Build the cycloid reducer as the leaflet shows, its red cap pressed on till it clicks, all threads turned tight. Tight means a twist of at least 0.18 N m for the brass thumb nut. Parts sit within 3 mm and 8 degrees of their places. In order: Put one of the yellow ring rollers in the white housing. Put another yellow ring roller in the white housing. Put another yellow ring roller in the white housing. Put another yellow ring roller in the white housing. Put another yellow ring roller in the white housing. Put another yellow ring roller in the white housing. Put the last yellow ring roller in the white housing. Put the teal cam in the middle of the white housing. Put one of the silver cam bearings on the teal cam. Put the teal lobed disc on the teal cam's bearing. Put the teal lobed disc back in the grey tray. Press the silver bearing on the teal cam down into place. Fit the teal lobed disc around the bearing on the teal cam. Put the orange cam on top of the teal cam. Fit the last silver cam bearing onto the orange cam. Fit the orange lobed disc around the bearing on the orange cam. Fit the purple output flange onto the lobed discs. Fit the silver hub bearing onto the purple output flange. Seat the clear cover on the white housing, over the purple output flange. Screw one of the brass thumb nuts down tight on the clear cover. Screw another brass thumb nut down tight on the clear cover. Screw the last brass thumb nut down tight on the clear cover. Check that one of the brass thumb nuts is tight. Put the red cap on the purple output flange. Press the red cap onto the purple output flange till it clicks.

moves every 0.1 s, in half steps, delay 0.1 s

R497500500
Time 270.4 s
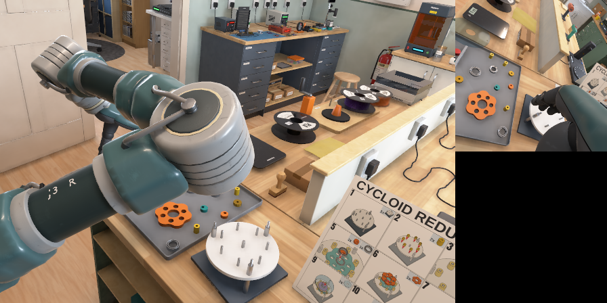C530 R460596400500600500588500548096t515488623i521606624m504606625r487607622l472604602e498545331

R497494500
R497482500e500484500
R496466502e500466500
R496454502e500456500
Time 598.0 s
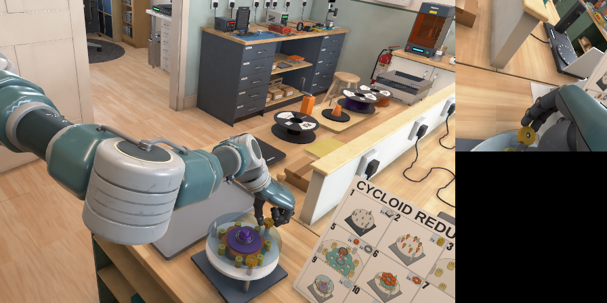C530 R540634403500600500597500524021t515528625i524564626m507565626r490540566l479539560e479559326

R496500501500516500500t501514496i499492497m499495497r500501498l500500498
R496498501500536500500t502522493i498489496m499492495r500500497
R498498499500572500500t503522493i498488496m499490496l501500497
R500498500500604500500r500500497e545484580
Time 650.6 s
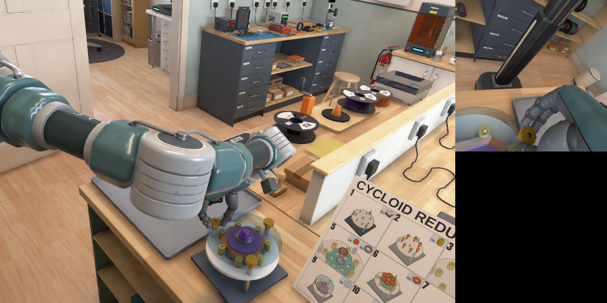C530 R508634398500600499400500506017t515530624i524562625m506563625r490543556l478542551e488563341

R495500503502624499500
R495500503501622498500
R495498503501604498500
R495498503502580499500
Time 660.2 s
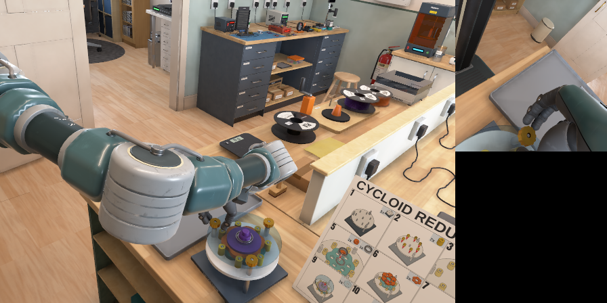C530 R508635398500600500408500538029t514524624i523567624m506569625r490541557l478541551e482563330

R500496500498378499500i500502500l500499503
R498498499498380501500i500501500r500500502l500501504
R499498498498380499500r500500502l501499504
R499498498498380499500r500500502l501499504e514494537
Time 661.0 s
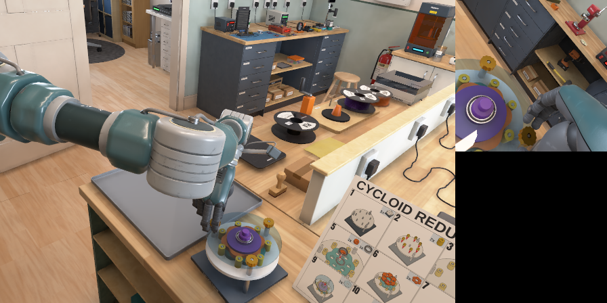C530 R508634398500600501476501403031t514523624i523570625m506570625r490540565l479539559e491562350

R498500501500380500500e489488468
R498500501498380499500
R496498501500380500500
R496500501500380500500
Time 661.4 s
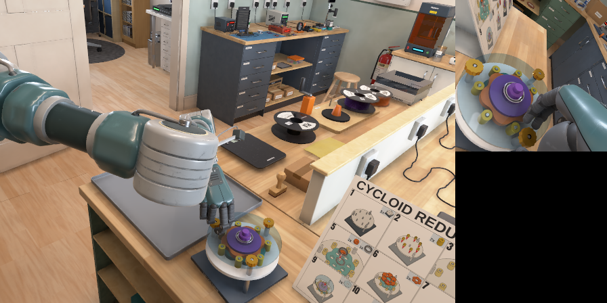C530 R509634399500600501558500419031t514523624i523570625m506570625r490540566l479539559e489560343

R496500499500380500500
R496500499500380500500
R496498501502384501500
R496498501502402501500
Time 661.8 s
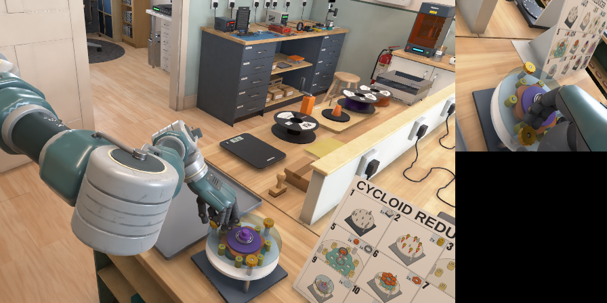C530 R508635398499600500598501480031t514523624i523570625m506570625r490540566l479539559e478561324

R498498499502422499500
R500498500502446499500
R500498500502468501500
R498500499500486500500
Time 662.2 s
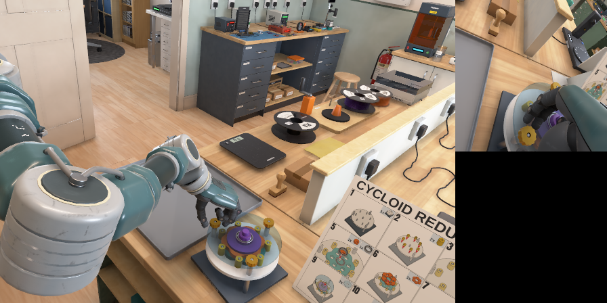C530 R508634398499600500592501540031t514523624i523570625m506570625r490540566l479539559e466561312

hold
hold
R498498501502500501500
hold
hold
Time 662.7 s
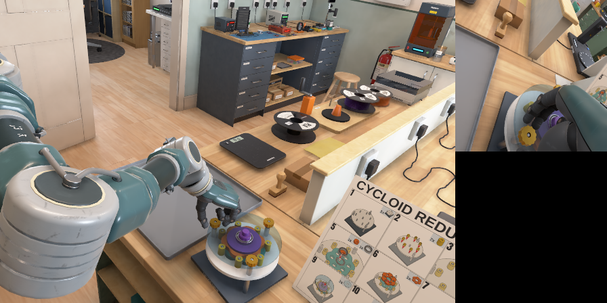C530 R508634398499600500590501543031t514523624i523570625m506570625r490540566l479539559e465561311

R498500499t501502500i501498500m500497500
Rt501504500i501496500m500495500
Ri500496500
R498498501498502499500t500504500i500495500m501495500
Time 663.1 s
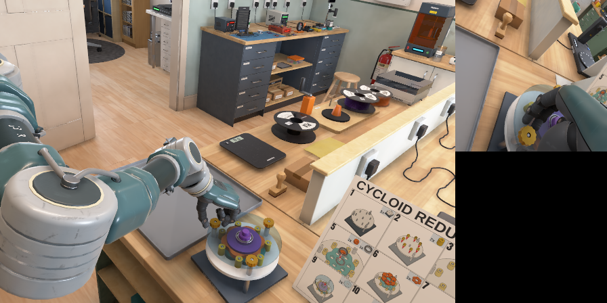C530 R508634398499600500590501543026t515526624i524567625m506566625r490540566l479539559e464561311

Rt500503500i500495500m501495500
R498498501500504500500t500503500i500495500m500499500
R496498499500516500500t499500500i500499500m500499499
R496500501500536500500t501508498i499497499m499495498r500500499l500500499
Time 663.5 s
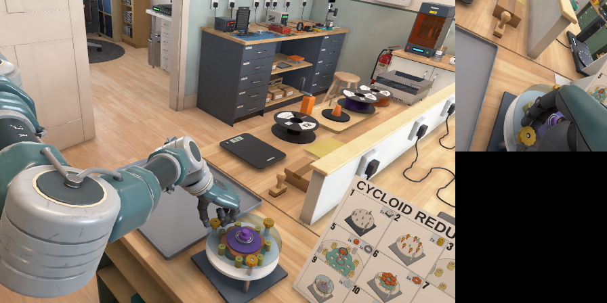C530 R508634398499600500591501541021t515527624i524563626m506564626r490540566l479539559e465561311

R498500501500570500500t501516495i498493497m499491496r500500497l500500497
R498500501500598500500t502518495i498491497m499490496l501500497
R499498502499616498500t502517495m500490496r500500497e581496594
R500498500499622498500t503519494i499490497m500490496r500500497l501501498
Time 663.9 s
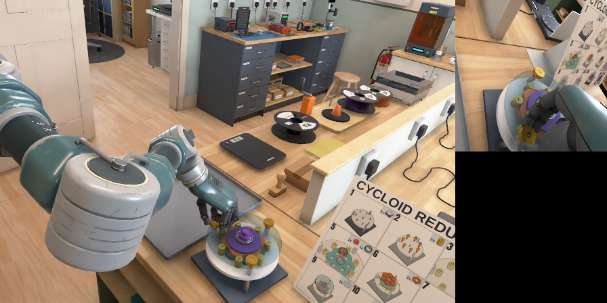C530 R508635398499600501599501488018t514530624i524562625m506563625r490540563l479539557e473561319

R500498500498624499500l500500498e569492606
R500498500498624499500i499492497r500500497l500500498
R501496498498626499500i498492497r500500497l500500498
R499498498500626500500e527502564
